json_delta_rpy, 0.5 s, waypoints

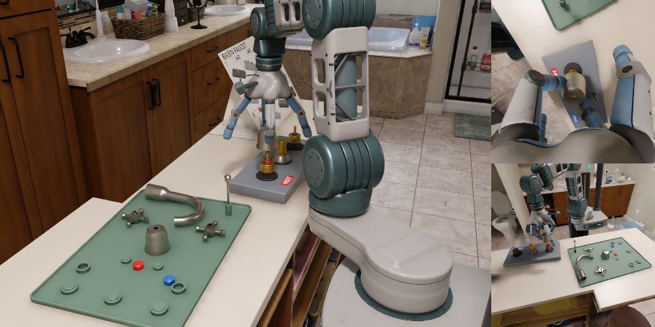R 411 -352 150, 0 0 -100, 39 -92 0, 37, tips 0 -28 156, 97 0 156, 0 28 156, -97 0 156. Base. Camera 83 696 589, 31 -85 -43, -94 -34 -1

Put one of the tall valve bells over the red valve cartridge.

{"arm": {"position": {"x": -1.8, "y": 0.1, "z": -22.5}, "rotation": {"roll": -0.1, "pitch": 0.0, "yaw": 0.0}, "grip": 0.14, "thumb": {"thumb_x": 0.0, "thumb_y": 10.9, "thumb_z": -3.7}, "index": {"index_x": 0.1, "index_y": 0.0, "index_z": -0.1}, "middle": {"middle_x": 0.0, "middle_y": -16.5, "middle_z": -7.1}, "ring": {"ring_x": -0.1, "ring_y": 0.0, "ring_z": -0.1}}}
